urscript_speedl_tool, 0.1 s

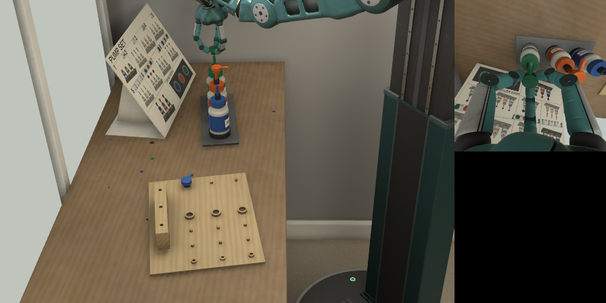R -84 889 1886, 1 100 -1, -37 -1 -93, 22, tips 0 -20 152, 17 10 151, -17 10 151. Base. Camera 1094, -3 56 83, 100 5 0

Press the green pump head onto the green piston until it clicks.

speedl(in_tool([-0.007, 0.001, 0.066, 0.00, 0.00, 0.00]), a=5)
rq_move(242)
set_thumb([0.000, 0.000, 0.000])
set_index([0.000, 0.000, 0.000])
set_middle([0.000, 0.000, 0.000])
set_base([0.000, 0.000, 0.00])
